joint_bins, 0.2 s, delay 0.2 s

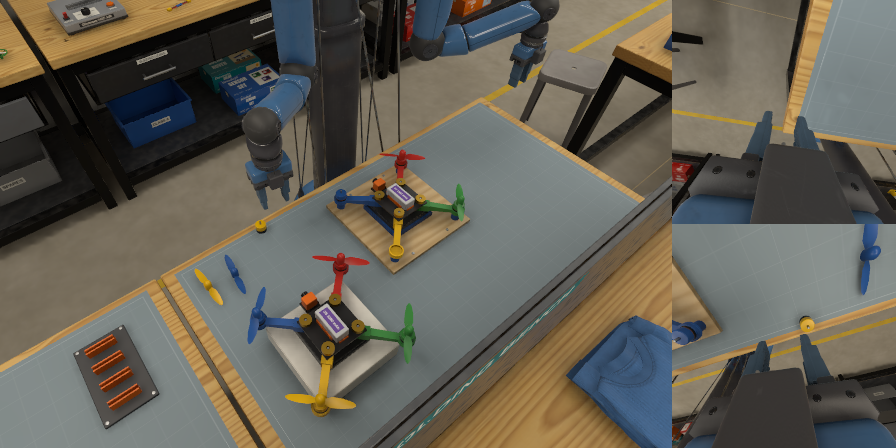R joints 38 -13 124 1 -111 -38, 290 -377 905, 0 1 -100, 1 -100 -1, 45. L joints 67 -9 121 0 -112 -57, 191 480 910, 0 0 -100, 18 -98 0, 33. Torso joints 748. Base. Camera 1003 -582 1720, -55 29 -78, 47 89 0

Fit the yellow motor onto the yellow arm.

135 130 114 129 140 134 123 128 128 128 128 128 128 90 128 128 128 128
